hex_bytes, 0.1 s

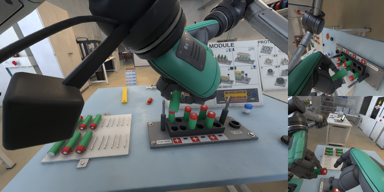R 87 58 257, -27 86 -43, -95 -18 25, 16, tips 15 25 124, 15 68 126, 6 44 74, -10 41 66, -21 39 59. L 64 103 197, 1 70 71, -95 -22 23, 6, tips 15 -31 124, 16 -61 125, 7 -45 63, -10 -43 56, -22 -42 51. Base. Head 9 4. Camera 269, -2 43 90, 100 6 0

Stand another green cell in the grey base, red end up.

82B80483C7F083A7E9D53800800800800800800800800800800800800800800800800800800800800800FFF800800800800800800800800800800800800800800800800800800800800
